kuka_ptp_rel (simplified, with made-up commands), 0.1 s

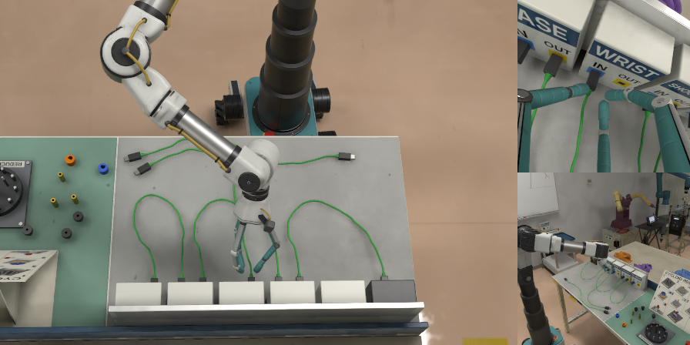R joints 72 39 -98 88 -142 61 -10, 674 -206 84, 57 -16 -81, -22 -97 3, 18, tips 0 -29 199, 8 4 200, -7 5 199. Torso joints 495. Base. Camera 1172 -298 1753, -40 8 -91, 11 99 4

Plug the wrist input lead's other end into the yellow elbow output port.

PTP_REL {A1 -0.33, A2 2.08, A3 -0.11, A4 3.71, A5 -1.02, A6 3.33, A7 3.80}
GRIP(18.5)
